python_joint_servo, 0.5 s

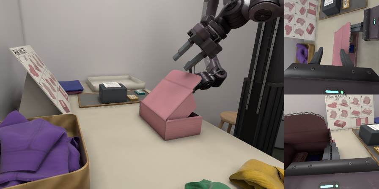R joints -1 12 -73 64 69 0 37, 425 -65 101, 98 -1 -18, -1 -100 -1, 2. L joints 7 46 -45 121 -26 -42 -6, 424 48 234, 51 -45 -73, -82 0 -58, 49. Torso joints 917. Base. Camera 793 573 290, -38 -88 -27, -92 39 4
right.servo_j([-0.011, 0.201, -1.268, 1.117, 1.210, -0.007, 0.640])
right.gripper.move(0.002)
left.servo_j([0.125, 0.797, -0.788, 2.115, -0.449, -0.732, -0.111])
left.gripper.move(0.049)
torso.move(0.917)
base.move(0.000, 0.000, 0.000)

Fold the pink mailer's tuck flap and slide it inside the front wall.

right.servo_j([-0.012, 0.200, -1.268, 1.112, 1.212, -0.002, 0.645])
right.gripper.move(0.000)
left.servo_j([0.157, 0.706, -0.837, 2.042, -0.411, -0.760, -0.167])
